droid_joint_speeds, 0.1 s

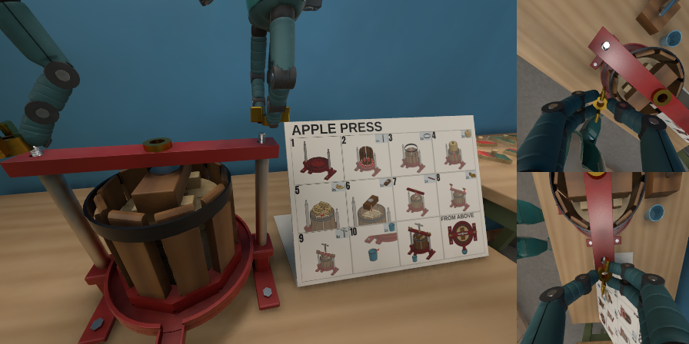R joints 105 39 -78 94 -78 88 -112, 438 -16 302, 0 0 -100, 99 15 0, 8, tips 0 -13 144, 12 13 146, -12 12 145. L joints 86 73 -60 129 -78 93 33, 340 194 303, 0 0 -100, 73 -68 0, 9, tips 0 13 144, 12 -13 146, -12 -13 146. Torso joints 481. Base. Head 0 28. Camera 199 0 344, 88 0 -47, 0 -100 0

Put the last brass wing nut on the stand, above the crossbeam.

[0.00, 0.00, 0.00, 0.01, 0.00, 0.00, 0.01, 1.00, 0.000, 0.000, 0.000, 0.000, 0.000, 0.000, 0.000, 0.000, 0.000, -0.10, 0.07, -0.03, -0.61, -0.12, 0.05, -0.37, 1.00, 0.000, 0.000, 0.000, 0.000, 0.000, 0.000, 0.000, 0.000, 0.000, 0.000, 0.000, 0.000, 0.00, 0.00, 0.00]
